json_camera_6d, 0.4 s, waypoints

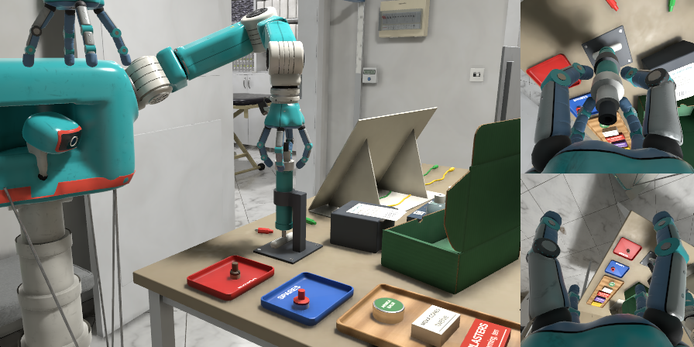R -281 -178 748, 0 97 23, 84 -13 53, 126, tips 0 -73 123, 72 0 123, 0 72 123, -72 0 123. L 52 -24 1018, 1 97 24, 27 -23 93, 49, tips 0 31 124, 32 0 124, 0 -31 124, -31 0 123. Camera 410, 0 -97 -23
{"right": {"position": [-0.281, -0.178, 0.748], "rotation": [-0.543, -0.194, 0.817, 0.839, -0.131, 0.527], "gripper": 0.126, "thumb": [0.000, -0.073, 0.123], "index": [0.072, 0.000, 0.123], "middle": [0.000, 0.072, 0.123], "ring": [-0.072, 0.000, 0.123]}, "left": {"position": [0.052, -0.024, 1.018], "rotation": [-0.963, -0.057, 0.264, 0.270, -0.233, 0.934], "gripper": 0.049, "thumb": [0.000, 0.031, 0.124], "index": [0.032, 0.000, 0.124], "middle": [0.000, -0.031, 0.124], "ring": [-0.031, 0.000, 0.123]}}

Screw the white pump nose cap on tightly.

{"right": {"position": [-0.281, -0.178, 0.748], "rotation": [-0.543, -0.193, 0.817, 0.839, -0.131, 0.528], "gripper": 0.126, "thumb": [0.000, -0.073, 0.123], "index": [0.072, 0.000, 0.123], "middle": [0.000, 0.072, 0.123], "ring": [-0.072, 0.000, 0.123]}, "left": {"position": [0.052, -0.024, 1.019], "rotation": [-0.965, -0.057, 0.255, 0.261, -0.233, 0.937], "gripper": 0.039, "thumb": [0.000, 0.026, 0.124], "index": [0.026, 0.000, 0.124], "middle": [0.000, -0.025, 0.124], "ring": [-0.026, 0.000, 0.123]}}
